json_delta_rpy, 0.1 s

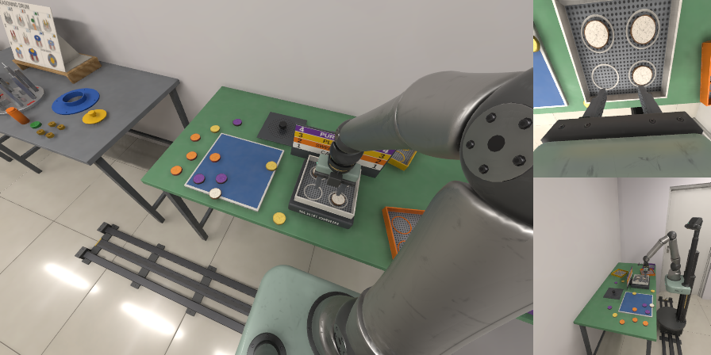R 384 115 133, 0 0 -100, 0 -100 0, 57. Base. Camera -1 175 687, 53 20 -83, 36 -93 0

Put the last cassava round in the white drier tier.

{"arm": {"position": {"x": -5.7, "y": 23.8, "z": -1.4}}}
